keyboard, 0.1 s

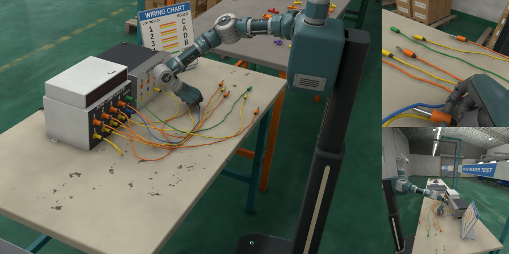R 83 1088 1947, 12 89 45, 97 -1 -24, 3, tips 18 33 107, 19 57 109, 6 44 65, -10 41 58, -21 41 52. Base. Camera 1948, 4 53 85, 100 -7 0

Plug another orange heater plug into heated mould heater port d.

> r3 s1 x3
